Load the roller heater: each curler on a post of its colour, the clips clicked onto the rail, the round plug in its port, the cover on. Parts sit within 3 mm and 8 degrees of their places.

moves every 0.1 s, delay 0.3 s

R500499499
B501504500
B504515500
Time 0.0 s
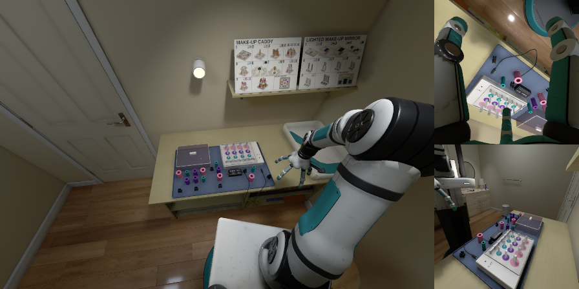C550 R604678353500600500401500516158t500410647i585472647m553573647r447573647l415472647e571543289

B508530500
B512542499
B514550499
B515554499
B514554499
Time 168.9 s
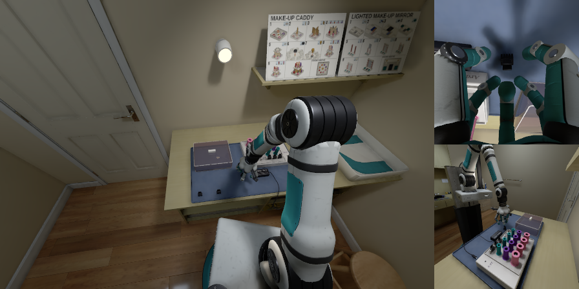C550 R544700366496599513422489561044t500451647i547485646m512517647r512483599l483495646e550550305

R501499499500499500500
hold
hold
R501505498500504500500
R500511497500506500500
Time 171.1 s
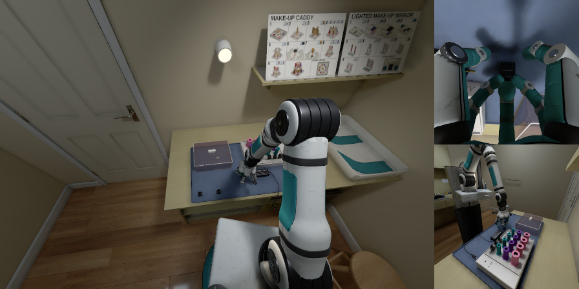C550 R544708365497599513421489561040t500451647i547485646m510510644r512483599l490494643e549555311

R501493499
R501486500501501500500
R505476502501502500500
R510469505500502500500
R520467513500503501500
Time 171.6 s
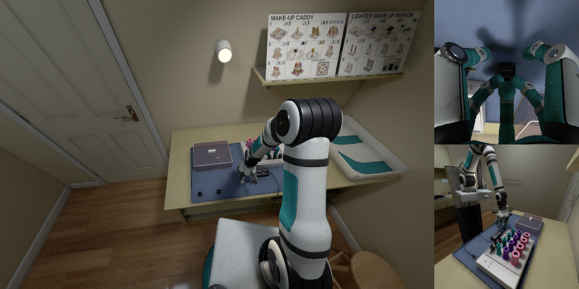C550 R544706365497599514421489561040t500451647i547485646m509510644r512483599l490494643e550554310

R529471520501504501500
R536480525501505500500
R540488528501505500500
R542495528501505500500
R541499527501504500500
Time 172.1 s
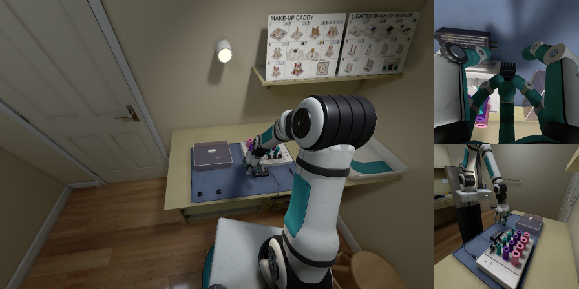C550 R554691373497599515425487565040t500451647i547485646m509510644r512483599l490494643e554548302

R536499524501503500500
R530499520501503500500
R522499514
R515499509501501499500
R508498504
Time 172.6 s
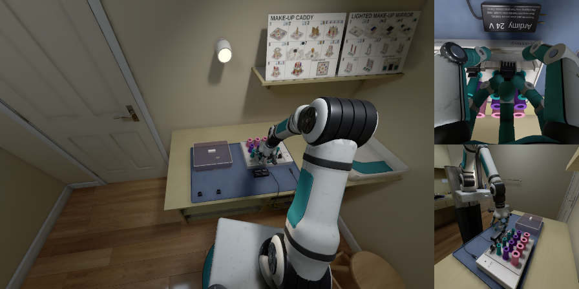C550 R573689387497599516430486570040t500451647i547485646m509510644r512483599l490494643e563553308

R502499500
hold
hold
hold
R500501500502496498500
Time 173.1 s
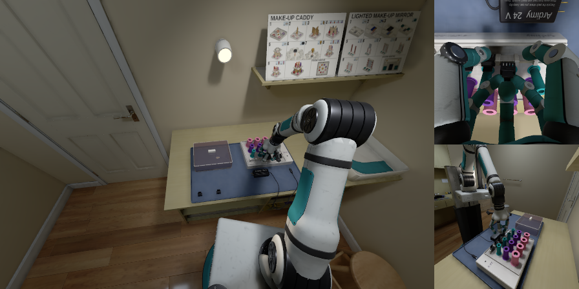C550 R581689392498599517432486572040t500451647i547485646m509510644r512483599l490494643e566555310

R500503500503492497500
R500503499502494498500
R501504499
R501505499
R501507499
R500508499
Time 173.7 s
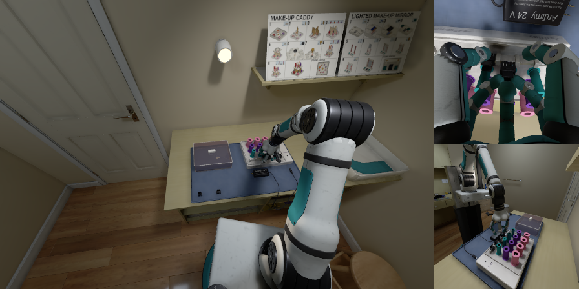C550 R580691392500598520426486566040t500451647i547485646m509510644r512483599l490494643e565555311

R500509499
R501509499
R501510499
R500509499
R500511498
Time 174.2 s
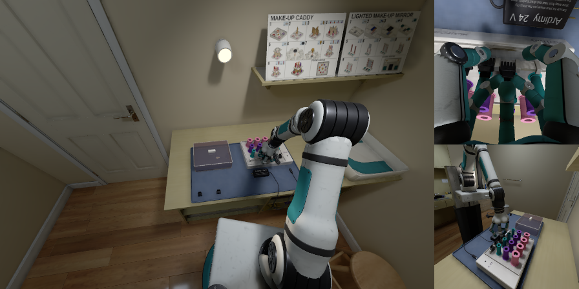C550 R580695392500598520426487566040t500451647i547485646m509510644r512483599l490494643e566558313

hold
hold
R500504498
R500500498
R500497499
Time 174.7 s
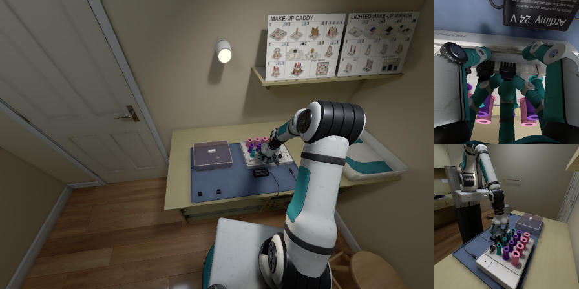C550 R581697393500598521426486566039t500451647i547485646m509510643r512483599l490493643e566559315

R500495499
R501495499
hold
hold
Rm502504499l496499499
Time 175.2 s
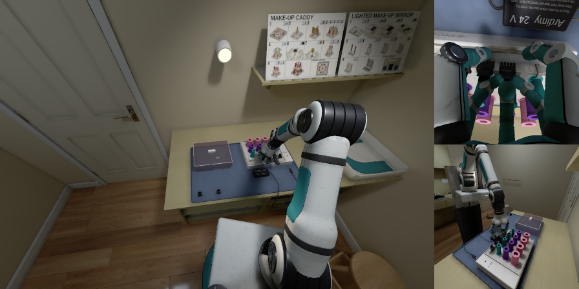C550 R580696392500598520426487566039t500451647i547485646m509510643r512483599l490493644e566558314

Rm504506500l493498500
hold
Rm504506500l493498500
Rm502504501l495500501
Rm500502502l498502502
Rm498499502l501503502
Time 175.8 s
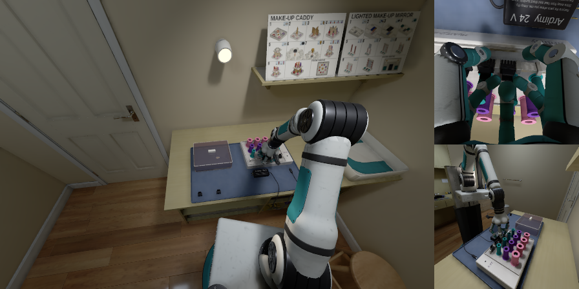C550 R581695392500598520426486566043t500451647i547485646m512515643r512483599l485491643e566558313

Rm499499502l505505500
Rm499499501l506505500
Rl501501502
Rl497499503
Rl494497503
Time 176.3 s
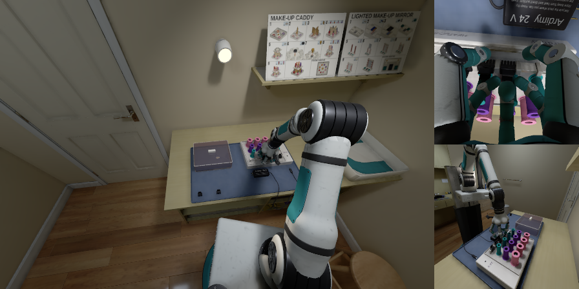C550 R581696392500598520426486566044t500451647i547485646m513517646r512483599l484495644e566558313

R499498498l495497501
R497492497l498498500
R494487494l499499499
R484486487500501500500l501501499
R474488481l502501500
R466492475499501500500
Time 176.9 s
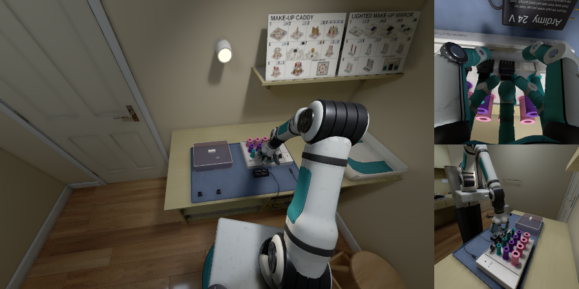C550 R580694391500598520426486566044t500451647i547485646m512517646r512483599l481493647e566557312

R462497471l501501500
R460499470499501501500
R459499470499502501500
R460499470499502501500
R460499470498501501500
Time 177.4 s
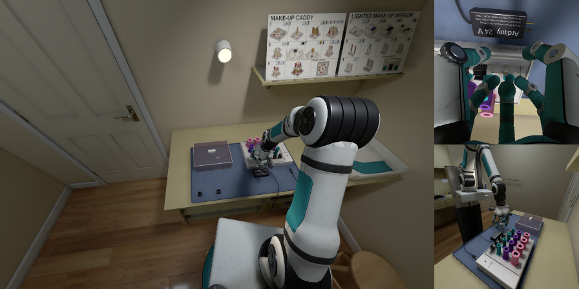C550 R565690381500598519427487567044t500451647i547485646m512517646r512483599l482494647e558549304

R460499471
R460500470499501501500
R460499470499502502500
R460499470
R460500470499501501500
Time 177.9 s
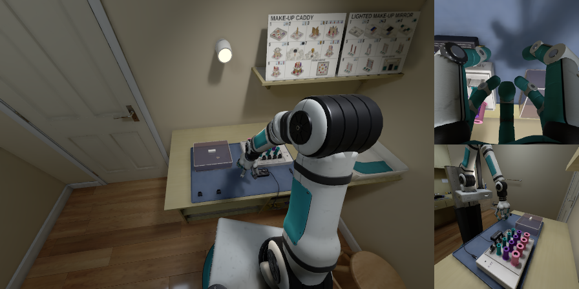C550 R542690365500599517429488569044t500451647i547485646m512517646r512483599l483494647e548544296

R460500470498501501500
R460504471498501501500
R462509472499501501500
R469515476
R478519483499500501500
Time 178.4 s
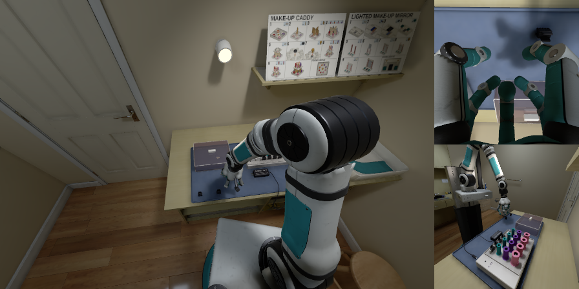C550 R520690349499599515431488571044t500451647i547485646m512517646r512483599l483494647e540541288

R488518491
R496514496
R500508498500500501500
hold
hold
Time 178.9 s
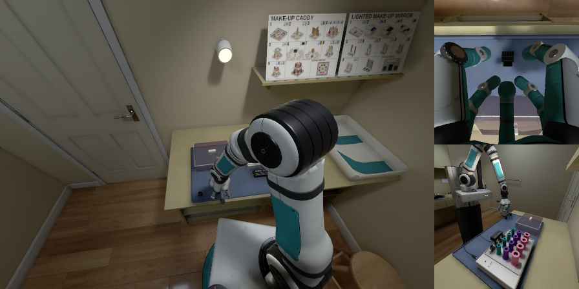C550 R505698338499599514432489572044t500451647i547485646m512517646r512483599l483494647e530545291

hold
R501505499
R501511499
R501513500
R501513499
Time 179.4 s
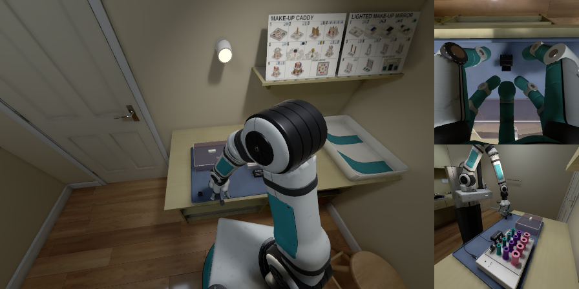C550 R505700338498599514432489572044t500451647i547485646m512517646r512483599l483494647e529546292

R501511499
R501507499
R501503499
hold
hold
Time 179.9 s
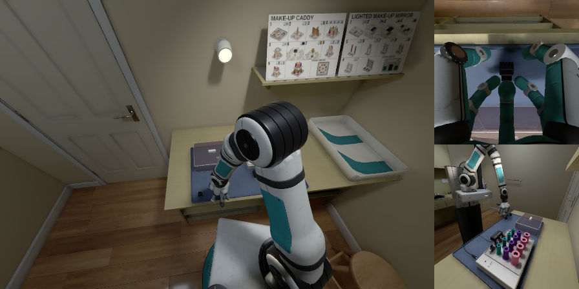C550 R505707338498599514432489573044t500451647i547485646m512517646r512483599l483494647e526550298

Rm495494500l507502500
Rm491488492l515505492
Rm491488492
Rm491488491l514505491
Rm490489491l513507491
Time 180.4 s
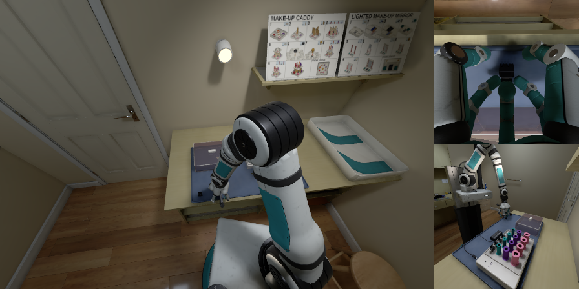C550 R505708338498599514432489572043t500451647i547485646m511515646r512483599l485495647e525551298

Rm489490491l513509491
hold
hold
hold
R501493500
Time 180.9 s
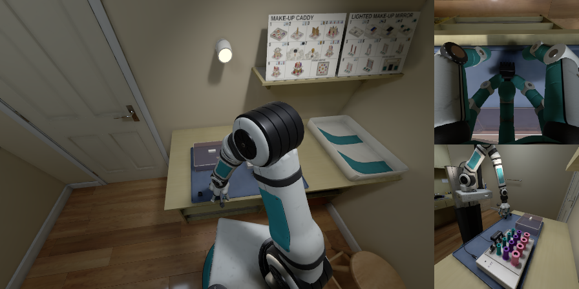C550 R505708338498599514432489572040t500451647i547485646m510510644r512483599l490494644e525551298

R503485501
R508476504
R513470509
R524470517
R534474524
R539481530501500500500
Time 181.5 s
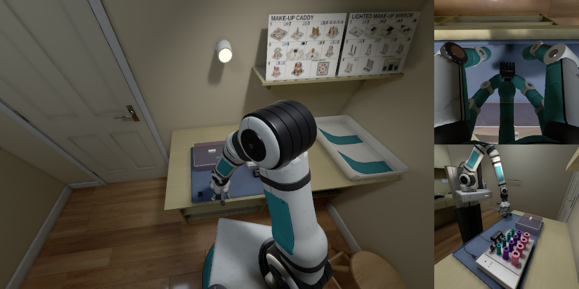C550 R506702339498599514432489572040t500451647i547485646m510510644r512483599l490494644e529547294

R541487532
R542493533
R543497532501500500500
R544499532
R544499532501500499500
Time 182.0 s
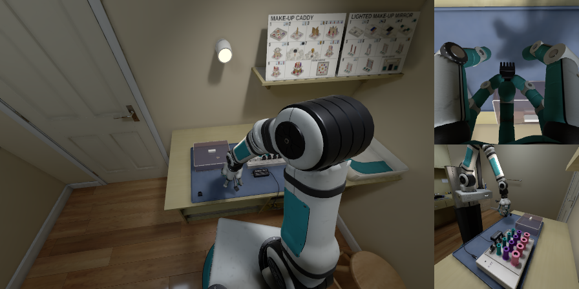C550 R523690353498599515432488572040t500451647i547485646m510510644r512483599l490494644e541542291

R543499532
R542499532501500499500
R543499532502500500500
R542499531
R538499528
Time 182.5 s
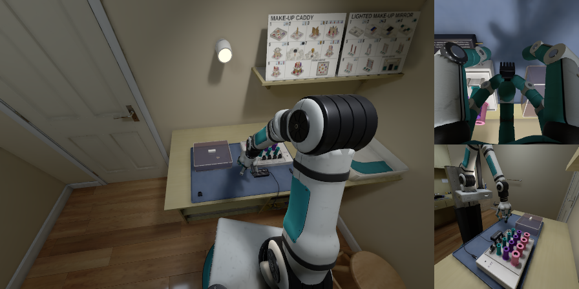C550 R547689371497599515432487572040t500451647i547485646m510510644r512483599l490494644e551546300

R531499523
R522499516
R515499510
R508499504
hold
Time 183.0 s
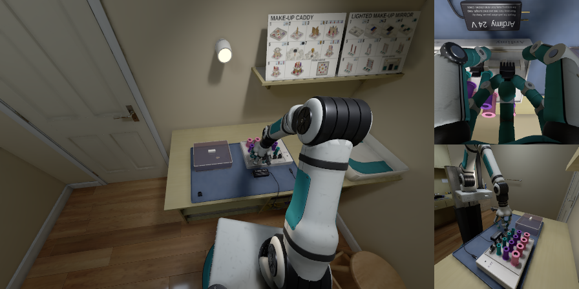C550 R567690387497599516432486572040t500451647i547485646m510510644r512483599l490494644e560553308

hold
hold
R500503499503498500500
R501507499505497500500
R501508499504498500500
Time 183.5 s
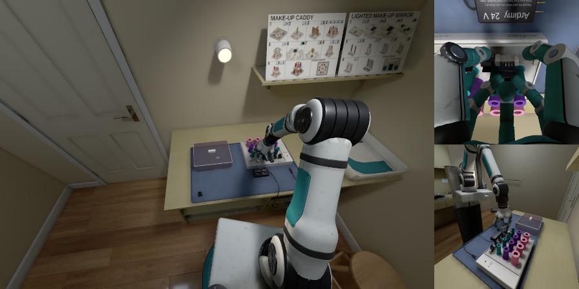C550 R571689390497599517432486572040t500451647i547485646m510510644r512483599l490494644e562554310

R501507499
R501508499
R501509499
R500510499
R500510499
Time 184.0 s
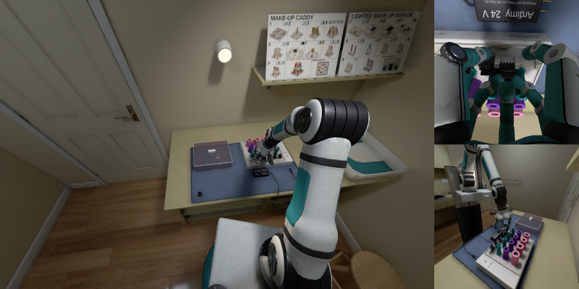C550 R571693391497598522430482569040t500451647i547485646m510510644r512483599l490494644e562555311

R501509499
R501511498
R500510498
R500509498
R500505498
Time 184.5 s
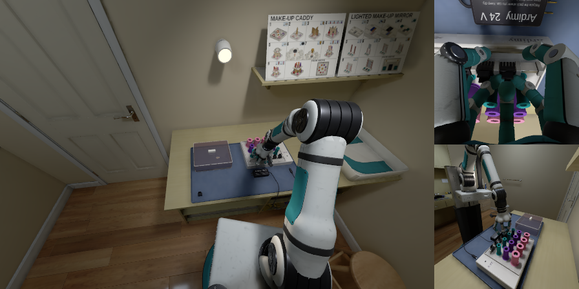C550 R572697391497597522430482569040t500451647i547485646m510510643r512483599l490494644e563557314

R500501498
R500498498
R500496499
R500496499
R500496499
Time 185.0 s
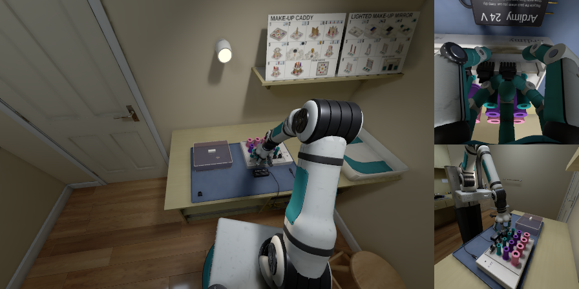C550 R572697391497597522430482569040t500451647i547485646m511510643r512483599l490494644e563557313

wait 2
Rm504506500l493498500
hold
Rl493498500
Rm504506499l493498500
Rm501503501l496500501
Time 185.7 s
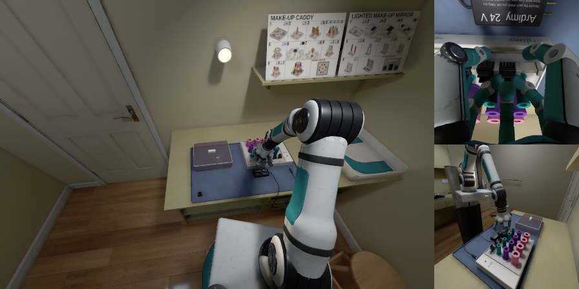C550 R571696390497598522430483569040t500451647i547485646m510510643r512483599l490494644e563557312

Rm500502502l497501502
Rm499500503l498502503
Rm499499501l500503502
Rl499503502
Rl498502502
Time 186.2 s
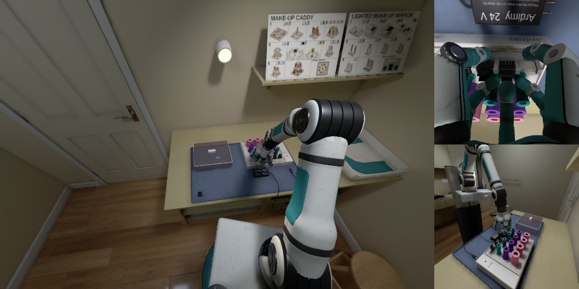C550 R571696391497598522430482569046t500451647i547485646m515517644r512483599l483493644e563556312

Rl498499502
Rl498496501
R500498498l498493500
R497493497l497491499
R493487494l496490499
R482486487m499500501l499499499
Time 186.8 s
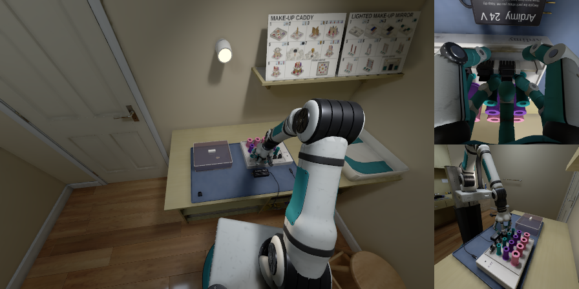C550 R571696391497598522430482569045t500451647i547485646m514517645r512483599l483496647e563556312

R471488481l501505501
R462493476l503507501
R457497473501500501500m499500501
R455499472l502503500
R456499472
